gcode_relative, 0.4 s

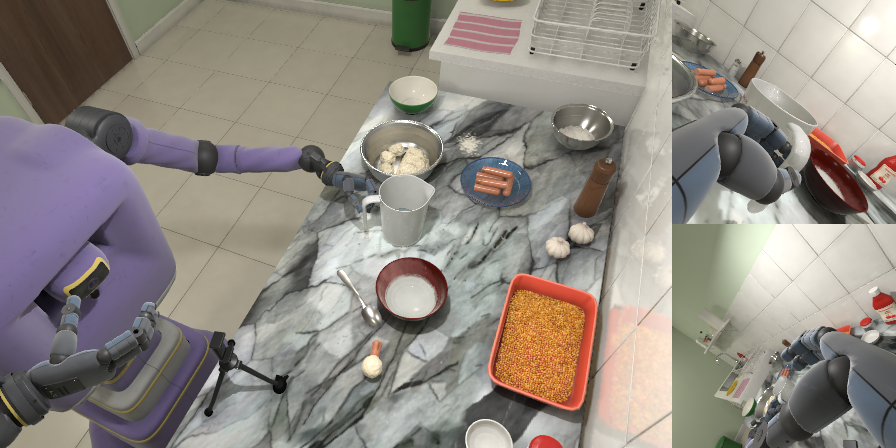R 450 -87 468, -29 95 -7, 95 28 -13, 83, tips 17 -11 104, 26 92 107, 7 92 107. L 561 468 109, 57 -79 -22, -81 -58 -1, 3, tips 17 -30 105, 26 -49 106, 7 -49 106. Camera 882 -226 1004, -32 54 -78, 91 41 -8

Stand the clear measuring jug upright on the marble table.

T1 G91 G1 X0.0 Y-0.3 Z0.0
T2 G91 G1 X-0.1 Y0.8 Z-1.6 A0.0 B0.0 C0.0 S0.0
